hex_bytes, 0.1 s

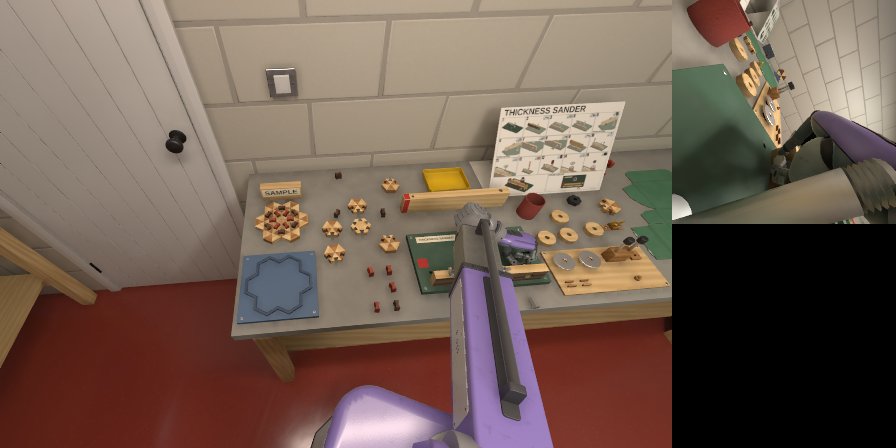R 542 784 456, 38 82 -44, 92 -38 8, 0, tips 15 34 121, 17 61 122, 7 32 76, -8 29 69, -16 30 59. Base. Camera 831, 0 80 60, 100 0 0

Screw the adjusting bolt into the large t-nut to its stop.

800800800800800800FFF7FB7F08027FF80F8028018027F08018027F17FD8047ED800800800
